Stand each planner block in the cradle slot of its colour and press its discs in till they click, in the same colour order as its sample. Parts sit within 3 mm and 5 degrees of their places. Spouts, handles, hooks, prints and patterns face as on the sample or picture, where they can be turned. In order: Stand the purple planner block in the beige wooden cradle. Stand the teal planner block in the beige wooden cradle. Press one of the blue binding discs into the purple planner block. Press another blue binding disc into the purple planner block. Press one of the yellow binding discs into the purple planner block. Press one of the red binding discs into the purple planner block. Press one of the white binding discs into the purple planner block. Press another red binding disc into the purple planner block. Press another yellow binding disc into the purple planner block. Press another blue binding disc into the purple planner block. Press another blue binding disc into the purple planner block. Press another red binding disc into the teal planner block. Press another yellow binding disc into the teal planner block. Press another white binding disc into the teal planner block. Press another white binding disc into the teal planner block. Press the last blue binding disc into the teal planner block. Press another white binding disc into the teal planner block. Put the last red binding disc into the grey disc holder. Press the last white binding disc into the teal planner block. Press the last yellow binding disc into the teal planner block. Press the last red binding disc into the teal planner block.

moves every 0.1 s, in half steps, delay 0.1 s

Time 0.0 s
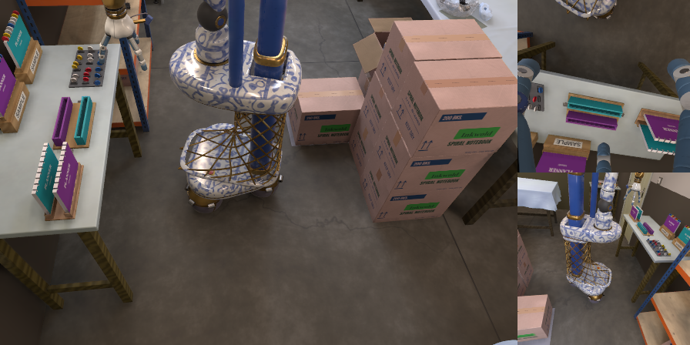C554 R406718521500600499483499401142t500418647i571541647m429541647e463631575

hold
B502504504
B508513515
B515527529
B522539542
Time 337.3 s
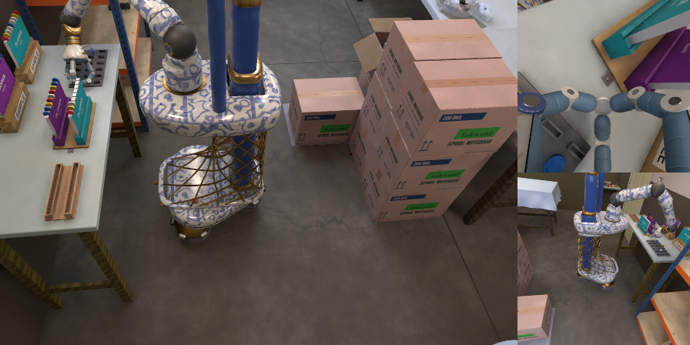C554 R338781554509571430418465454017t500483633i514508633m485507632e387678587

hold
hold
hold
hold
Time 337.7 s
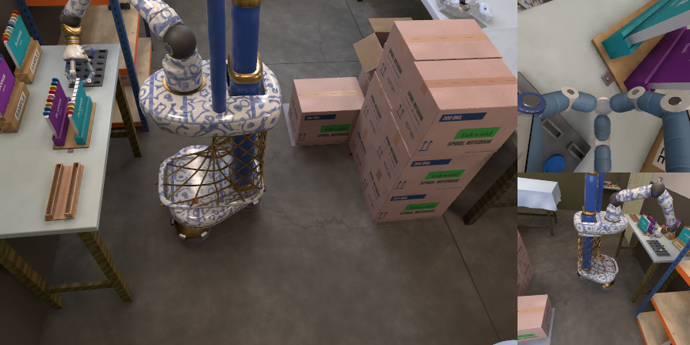C554 R338781554509571430418465454017t500483633i514508633m485507632e387678587

hold
hold
hold
hold
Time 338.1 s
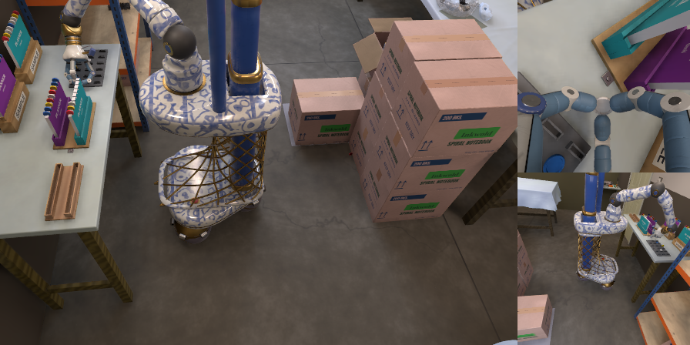C554 R338781554509571430418465454017t500483633i514508633m485507632e387678587

hold
Rm504499498
hold
hold
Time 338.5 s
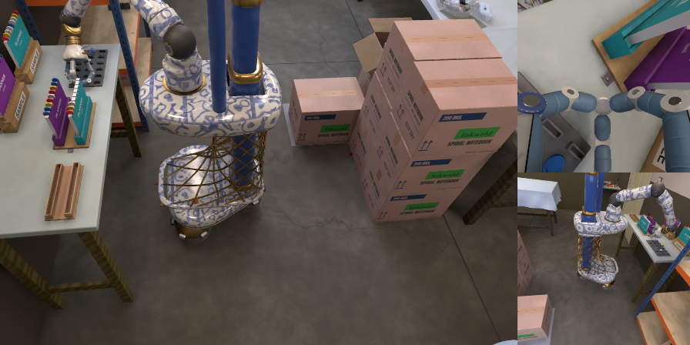C554 R338781554509571430418465454017t500483633i514508633m485507632e387678587

hold
hold
hold
hold
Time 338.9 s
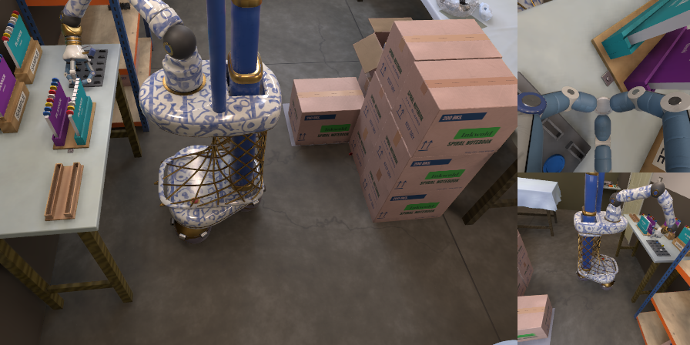C554 R338781554509571430418465454017t500483633i514508633m485507632e387678587

hold
hold
hold
Rm504498497
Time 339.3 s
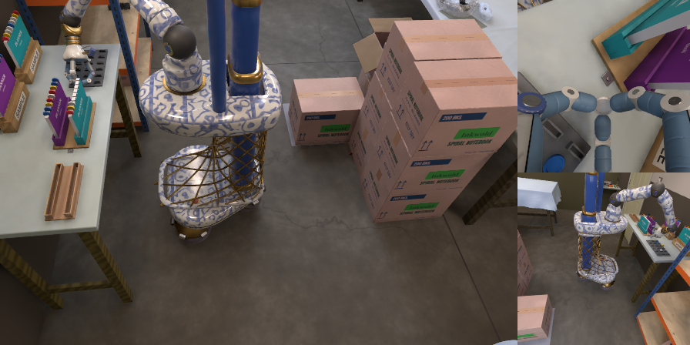C554 R338781554509571430418465454017t500483633i514508633m485507632e387678587

hold
hold
Rm504499498
hold
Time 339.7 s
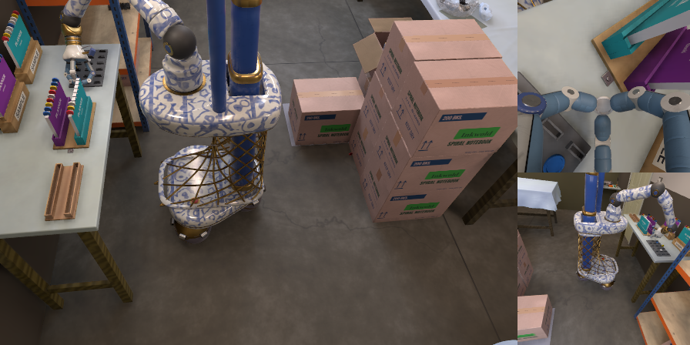C554 R338781554509571430418465454017t500483633i515508633m485507632e387678587

Ri496499498
hold
hold
Rm505499498
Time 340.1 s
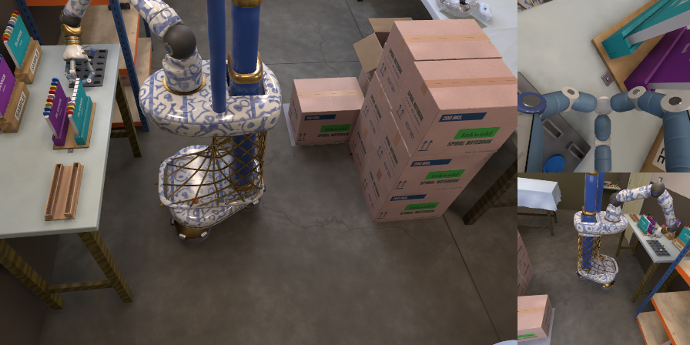C554 R338781554509571430418465454017t500483633i515508633m485507632e387678587

Ri496499497
hold
hold
hold
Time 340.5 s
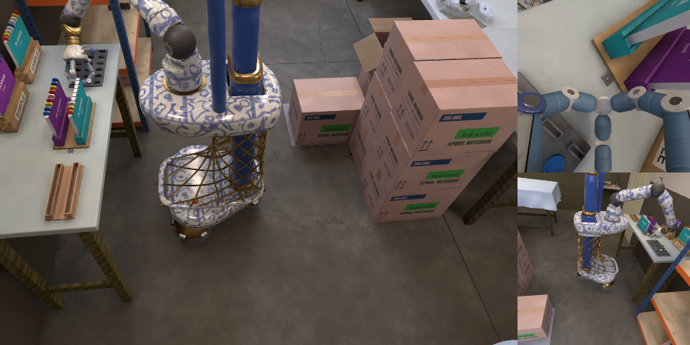C554 R338781554509571430418465454017t500483633i515508633m486507632e387678587

Ri495499497
hold
hold
Rt500502499i495498497m505499497
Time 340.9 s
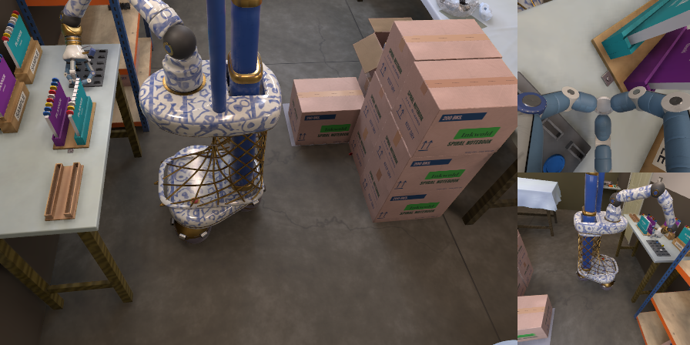C554 R338781554509571430418465454017t500483633i515508633m486507632e387678587

hold
hold
hold
hold
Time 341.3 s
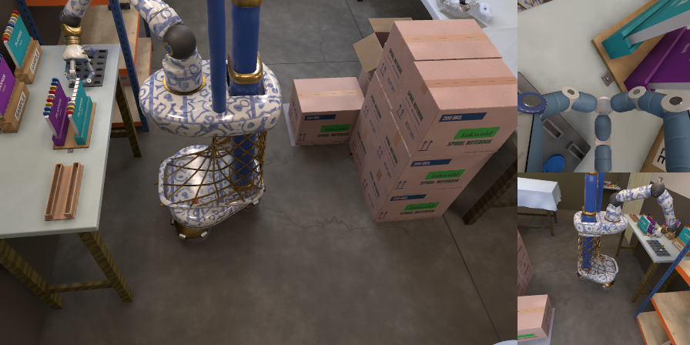C554 R338781554509571430418465454017t500483633i515508633m486507632e387678587

Rm506499497
hold
hold
hold
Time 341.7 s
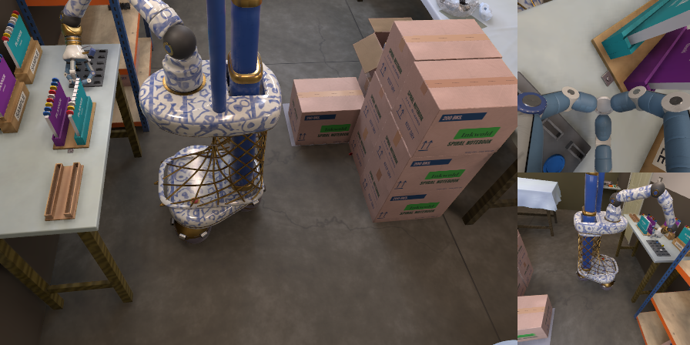C554 R338781554509571430418465454017t500483633i515508633m486508632e387678587

hold
Ri494499497
hold
R501498498497500501500
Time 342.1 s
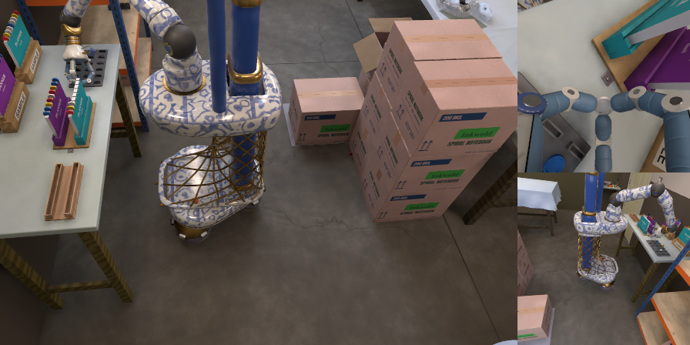C554 R338781554509571430418465454017t500483633i515508633m486508632e387678587

R503492499494500499500
R507486500489500498500
R508480498483500497500
R511476497479500497500
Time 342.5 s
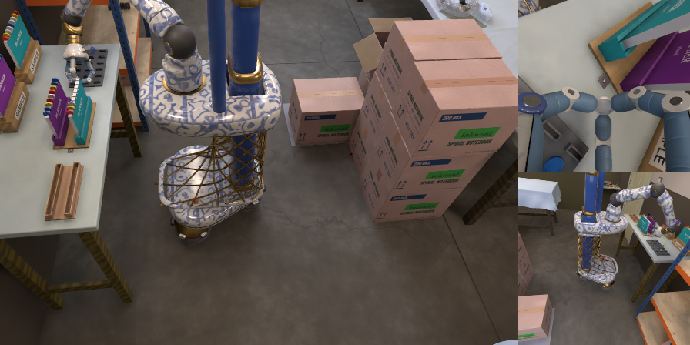C554 R339779554510567426418463456017t500483633i515508633m486508632e388678588

R512472500479500497500
R512470500476500498500
R513470498474500497500
R514470496474500497500
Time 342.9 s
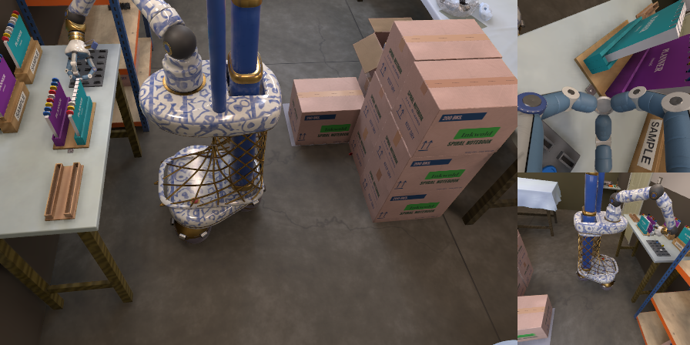C554 R341773553511554416417458462017t500483633i515508633m486508632e390681592

R514470496476500498500
R513470494477500496500
R509470492476500493500
R509470489476500493500
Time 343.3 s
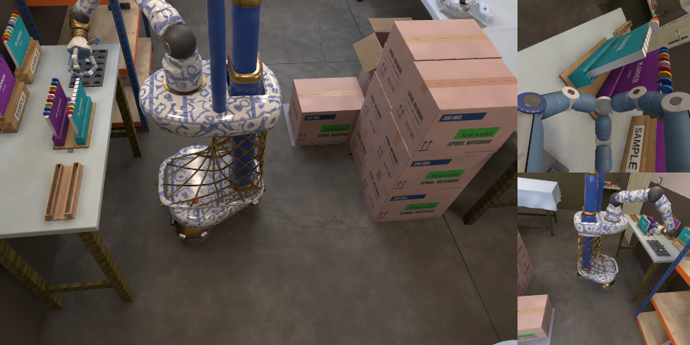C554 R344766552512539409416454470017t500483633i515508633m486508632e392684596

R509472489477500492500
R510472487475500491500
R509470484475500491500
R509470484477500492500
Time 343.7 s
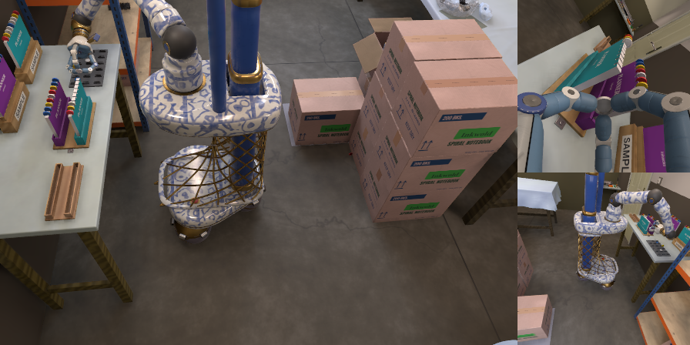C554 R346760549513522403414455478017t500483633i515508633m486508632e393687599

R507472483477500492500
R507474483477500492500
R507478483478500490500
R507484479482500492500
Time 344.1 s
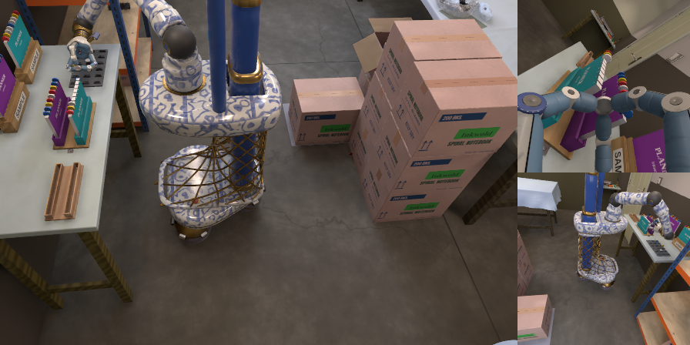C554 R347754546514506401411457485017t500483633i515508633m486508632e393690600

R506486473487500495500
R506488469
R506494465
R506500462
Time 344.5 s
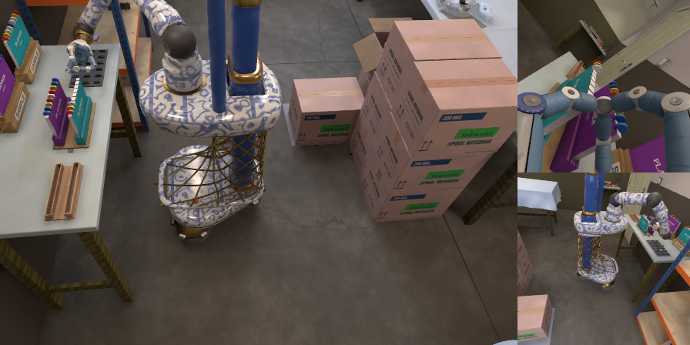C554 R349751540514498401409459488017t500483633i515508633m486508632e393691601

R505502459
R506506466i493499497
R503512479
R502512489
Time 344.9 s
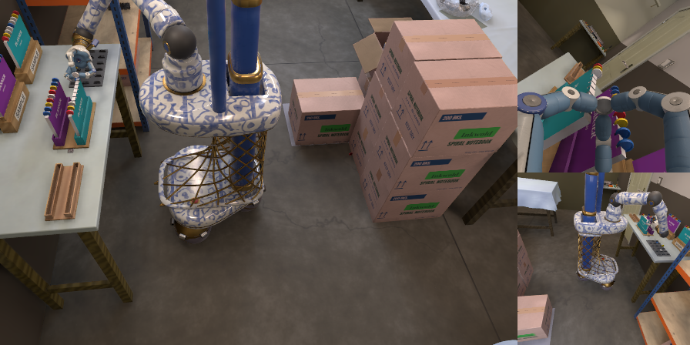C554 R350752533514498401409459488017t500484633i515508633m486508632e392690599

hold
R501502498t500501499i493499496
hold
hold
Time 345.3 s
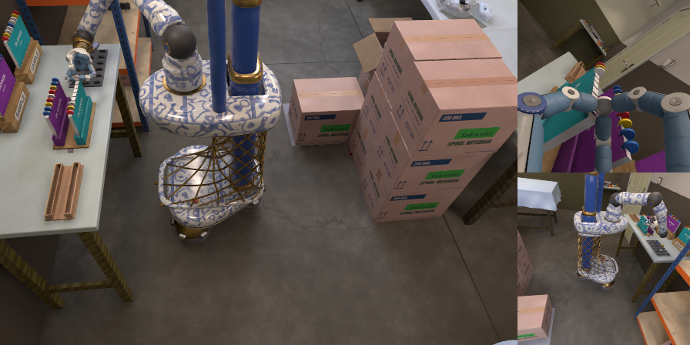C554 R350753532514498401409459488017t500483633i514510633m486508632e391691599

Rt500502499i495497496
Ri495496496
hold
hold
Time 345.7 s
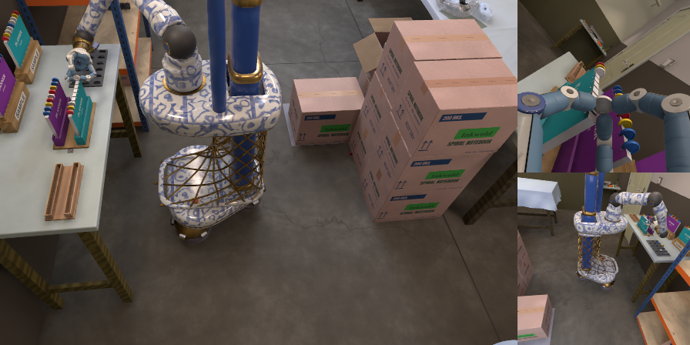C554 R350753532514498401409459488017t500482633i513510632m487508632e391691599

hold
hold
Rt500504498i496497498m503498498
hold
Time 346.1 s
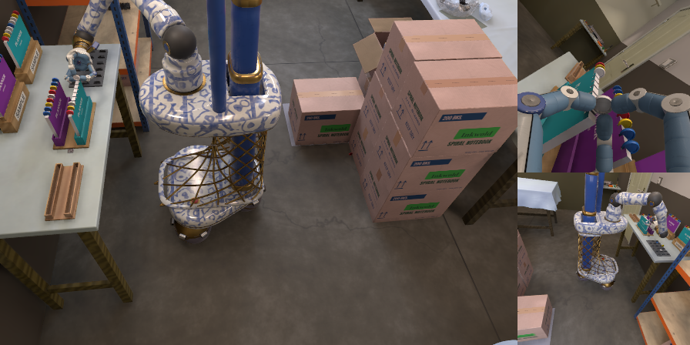C554 R350753532514498401409459488017t500482633i513510632m487508632e391691599

hold
hold
R500502500
R497506501t500504497i497496497m502498498
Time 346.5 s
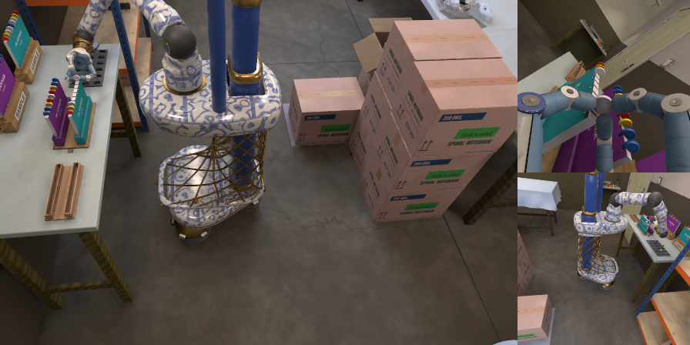C554 R350753532514498401409459488017t500482634i513510633m487508632e391691599

R497508501
R500510500
R502510501
R500508500t500503498i498496498m500498500
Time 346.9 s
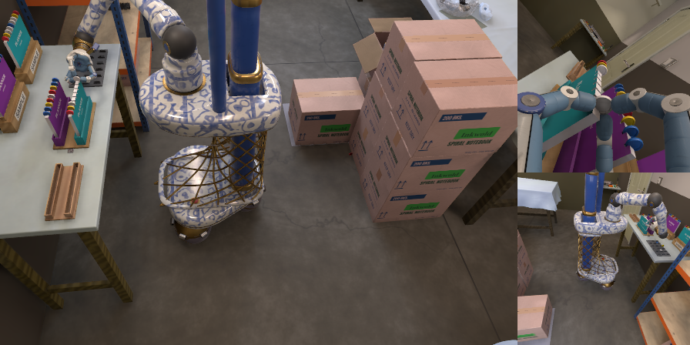C554 R350755532514498401409459488017t500482633i514510632m487508632e391692599

hold
R500502500
Rm501499499
hold
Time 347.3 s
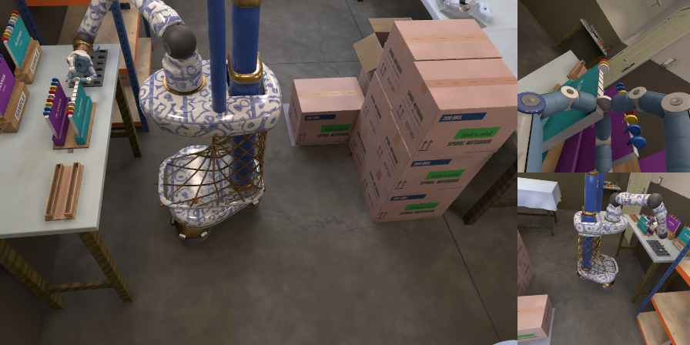C554 R349756532514498401409459488017t500482633i515509633m487507632e391693599

Rt500503498
Ri496496497
Rm502499499
Rt500504497
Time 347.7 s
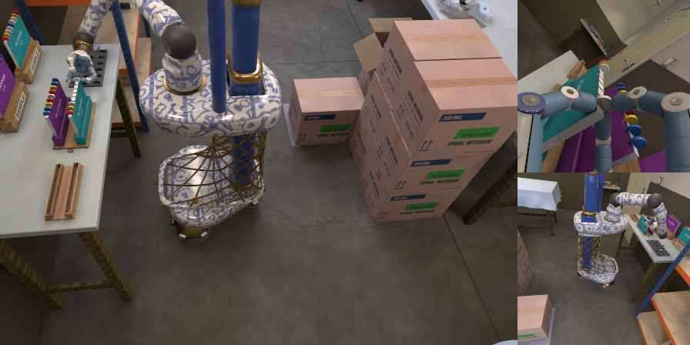C554 R350756532514498401409459488017t500483633i515509633m487507632e391693599

hold
Ri496495496
hold
hold
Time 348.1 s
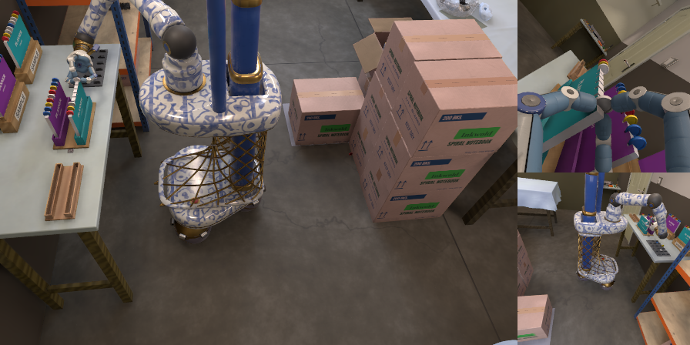C554 R350756532514498401409459488017t500483633i515509633m487507632e391693599

hold
hold
Rt500504498i496495497m501499500
Rt500502499i498498499m501500500
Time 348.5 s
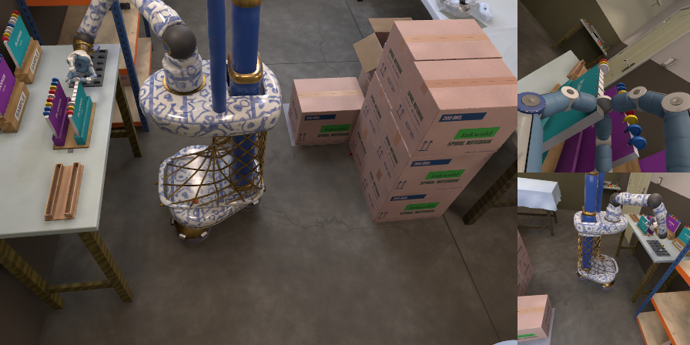C554 R350756532514498401409459488017t500483633i515509633m487507632e391693599

Rt500499500i501500500m499500500
Ri501501500m499501500
Rt500498500i502501500m498501500
Rt500497500m497502500
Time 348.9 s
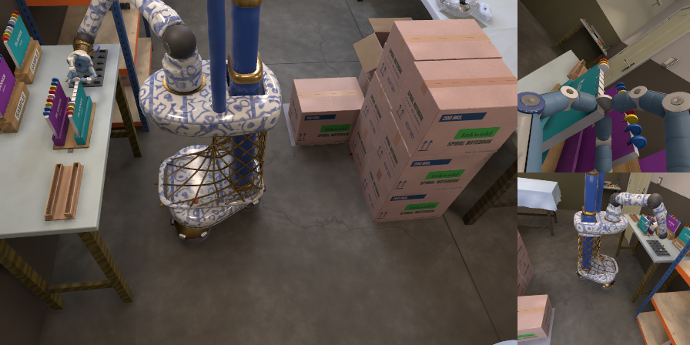C554 R349756532514498401409459488018t500482633i516509633m487507632e391693599

Rt500498500
Rm498502501
Rm498501501
hold
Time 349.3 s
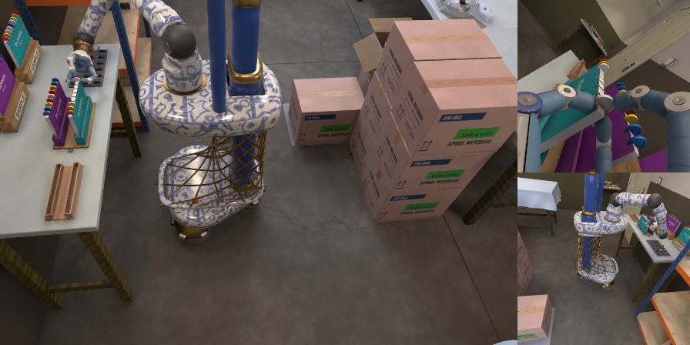C554 R349756532514498401409459488023t500480633i517510633m484509632e391693599

hold
hold
Rt500499500i502501500m498501500
Rt500495500i505503500m495503500
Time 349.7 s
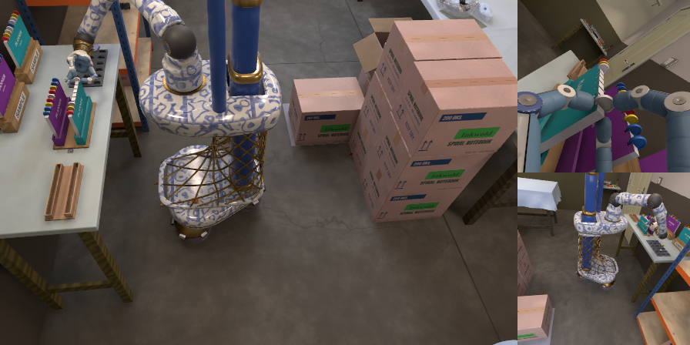C554 R349756532514498401409459488024t500479633i517510633m483510633e391693599

hold
hold
hold
hold
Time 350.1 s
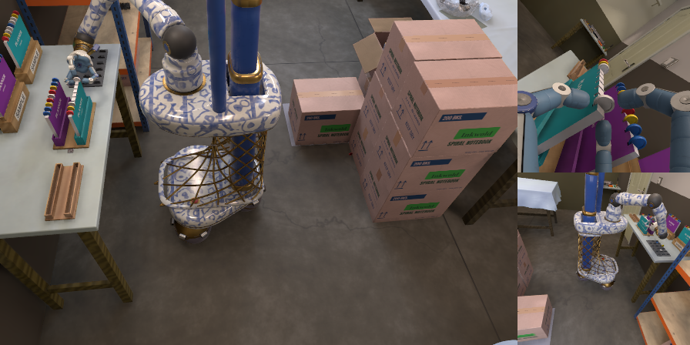C554 R349756532514498401409459488034t500475633i522512633m478512633e391693599

hold
hold
hold
hold
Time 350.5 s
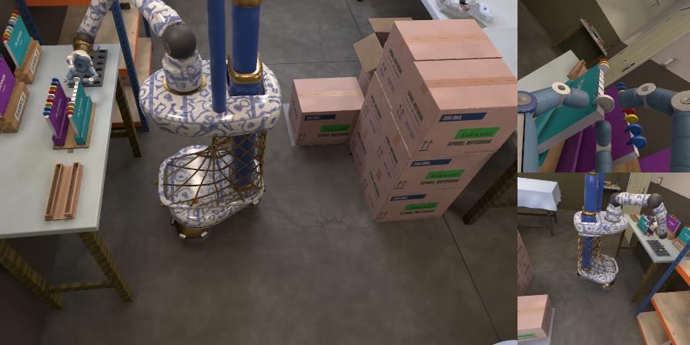C554 R349756532514498401409459488035t500474633i522513633m478512633e391693599

hold
R498500511
R498500524
R496500535
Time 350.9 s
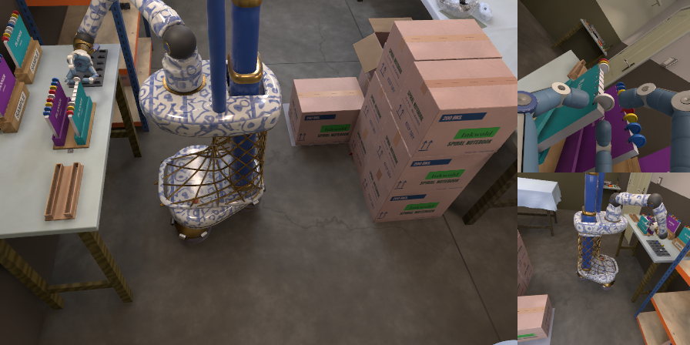C554 R349756533514498401409459488035t500474633i522513633m478512633e391693599

R495500536
R495496536
R495492532
R497490521502498504500
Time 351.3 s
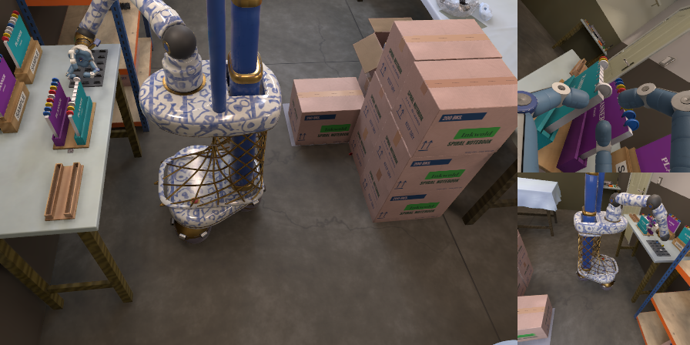C554 R348756541514498401409459488035t500474633i522513633m478512633e392695601

R498492511508494507500
R498492503514490512500
R499492502519486515500
R499490502523484520500
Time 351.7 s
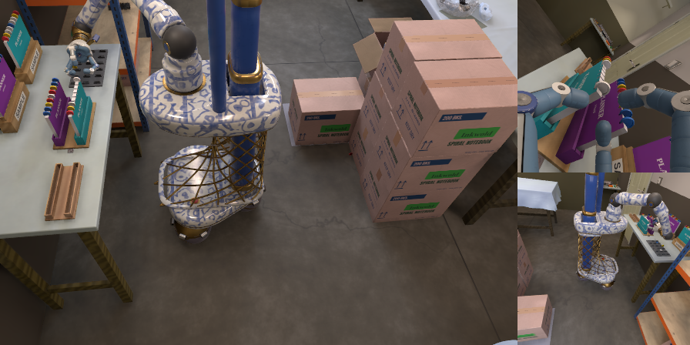C554 R348754543519506402413455480035t500474633i522513633m478512633e392692600

R497490501525482521500
R498488499527482522500
R499486497526482524500
R499486497526482524500
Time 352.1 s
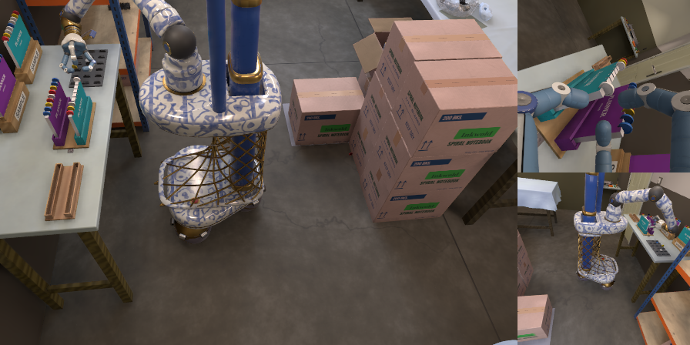C554 R348753543528527408424448461035t500474633i522513633m478512633e391683595

R499486497527482522500
R500484496527482522500
R500484496527482522500
R500484496527482522500
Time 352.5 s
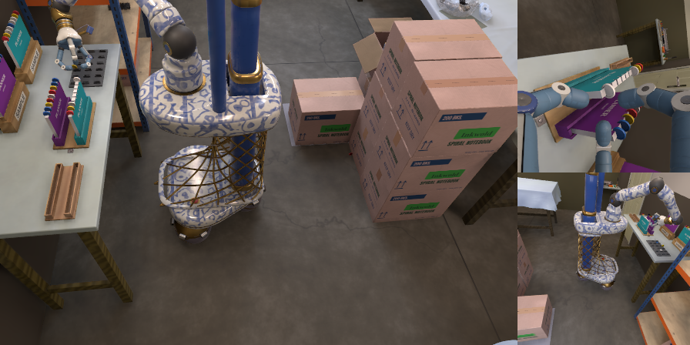C554 R348750543533548419439445442035t500474633i522513633m478512633e392673588

R500484496527480522500
R500484496527482522500
R501486494527482522500
R503486495527482522500
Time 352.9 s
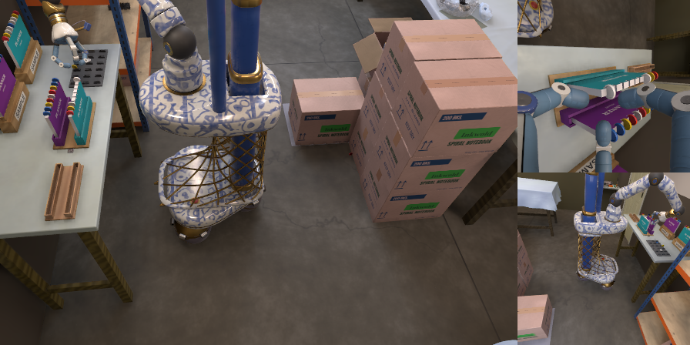C554 R348748542534568435457450425035t500474633i522513633m478512633e395662580

R502486497527482522500
R500486496527482522500
R501486494527480522500
R502488492527480522500
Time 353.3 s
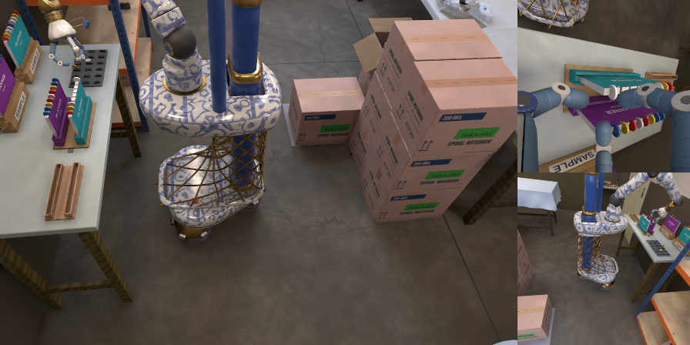C554 R348746542529584453475460412035t500474633i522513633m478512633e400653572

R504490493527482522500
R503490495527482522500
R501490494527482522500
R502492492527482522500
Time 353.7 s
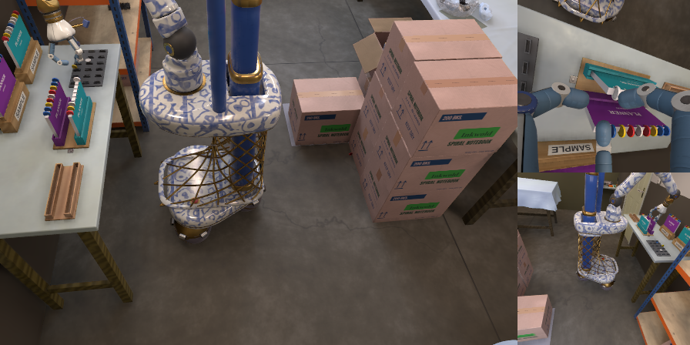C554 R349744541519595474493475403035t500474633i522513633m478512633e406645563

R502494492525482521500
R503494495523484520500
R503494495521486519500
R503494490517488514500
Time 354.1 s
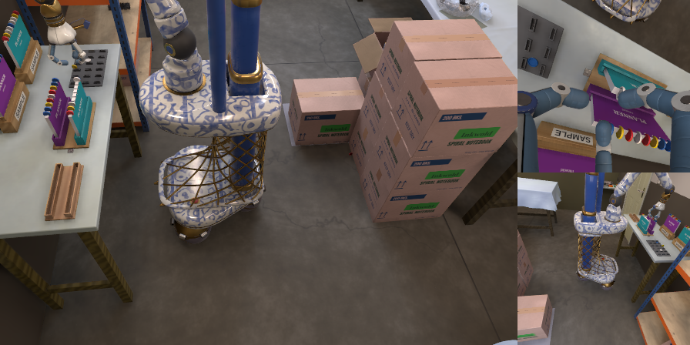C554 R349743540507600493507492401035t500474633i522513633m478512633e413639555

R503494483513492510500
R504496472506496506500
R505502464
R505506464
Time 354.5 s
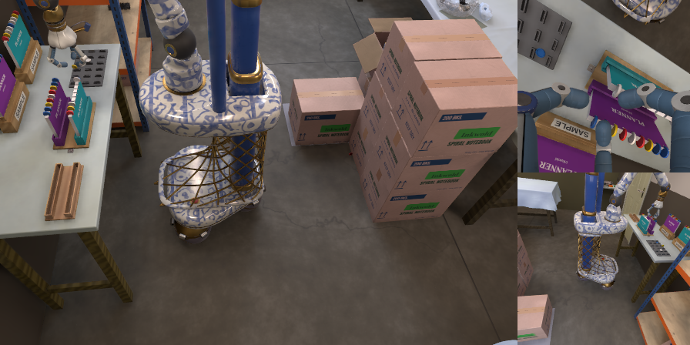C554 R349742536500600500512500401035t500474633i522513633m478512633e417637550

R504508470
R503506483
R501502494
hold
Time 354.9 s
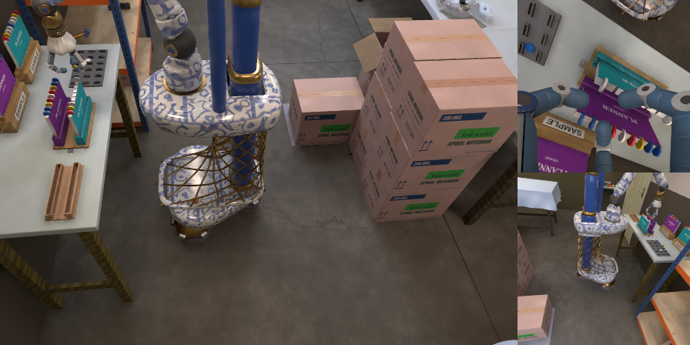C554 R350743531500600500512500401035t500474633i522513633m478512633e416637548

hold
Rt500499501i501501501m499501501
Rt500489508i510506508m491506508
Rt500471515i527515515m474515516
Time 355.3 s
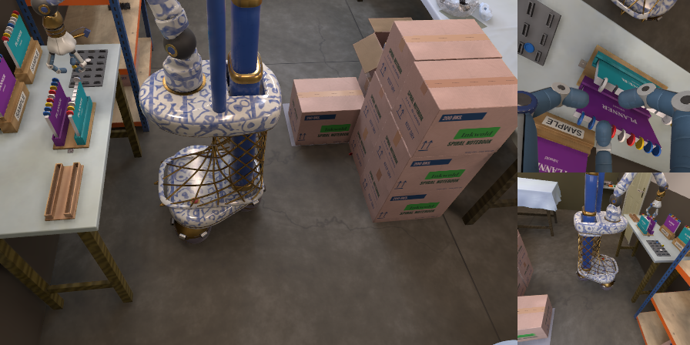C554 R350743531500600500512500401036t500474634i522513634m477513633e416637548

Rt500457513i541523513m459523513
Rt500460505i538522505m462522505
Rt500472499i525514499m475515499
Rt500485498m489507498
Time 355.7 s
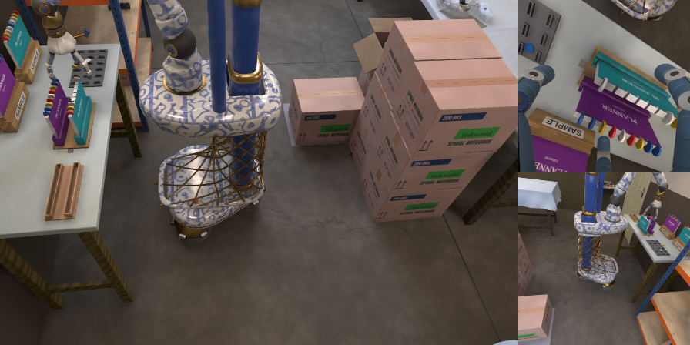C554 R350743531500600500512500401131t500428649i564537648m436537648e416637548

hold
Rt500497499
Rt500506500i497499500m502499500
R500504500t500513500i492496500m507496500
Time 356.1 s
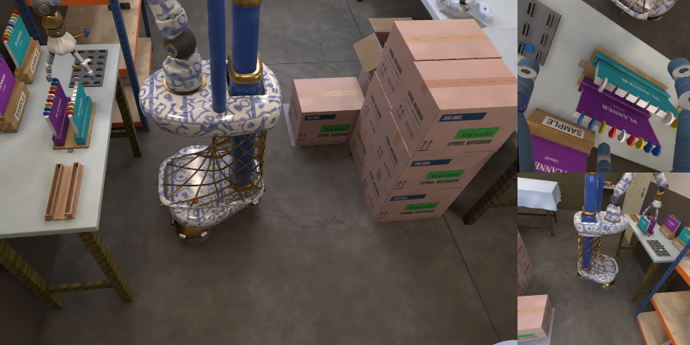C554 R350743531500600500512500401142t500418647i571541647m429541647e416637548

R500510500t500512500i490495500m510494500
R500512500t500509499i491495499m509495499
R500512500t500506499i491495499m508495499
Rt500505500i491495500m509495500
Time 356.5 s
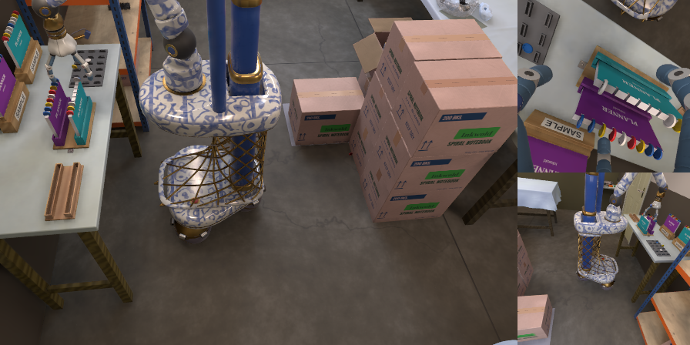C554 R350745531500600500512500401121t500432647i560534647m440535647e415637548

Rt500505500i490494500m510494500
Rt500505500i490494500m510494500
Rt500507500i490494500m510494500
Rt500508500i490494500m510494500
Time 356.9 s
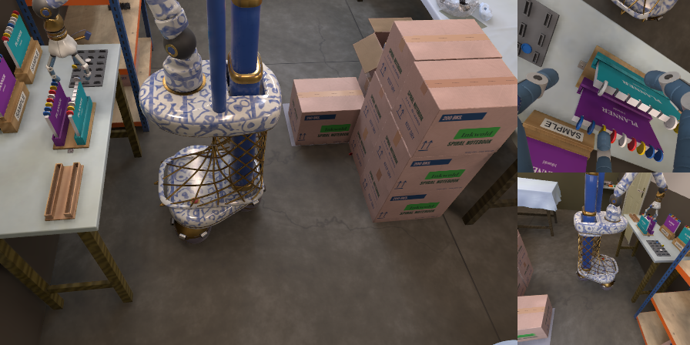C554 R350746531500600500512500401099t500439647i548528647m452528647e415637549

Rt500508500i490494500m510494500
Rt500508500i490494500m510494500
Rt500508500i490494500m510494500
Rt500508500i489494500m511494500
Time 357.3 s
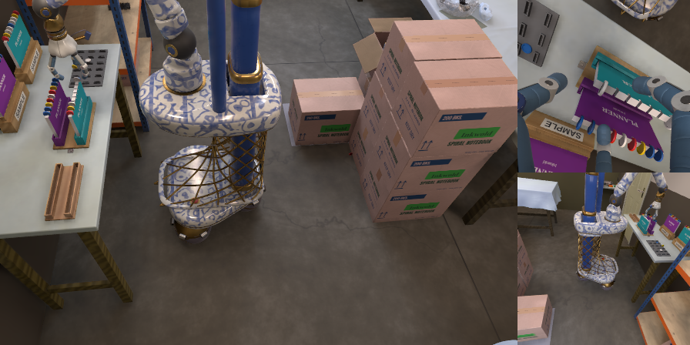C554 R350746531500600500512500401074t500449647i536521647m463521647e415637549

Rt500512500i489494500m511494500
Rt500512500i489494500m511494500
Rt500512500i489494500m511494500
Rt500512500i490494500m510494500
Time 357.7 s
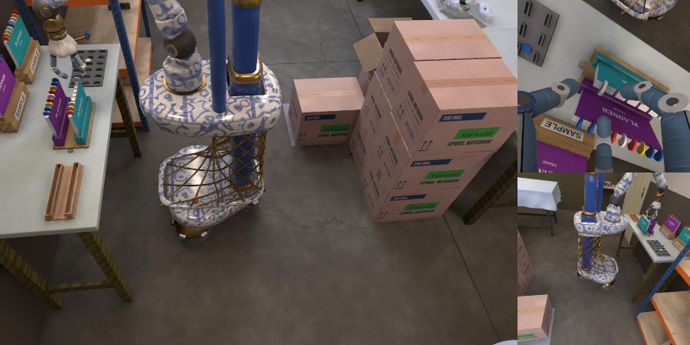C554 R350746531500600500512500401046t500462647i524514647m476514647e415637549

Rt500512500i495497500m505497500
Rt500512500i496498500m504497500
Rt500503499i495497498m505497498
Rt500512495i482490490m518489490
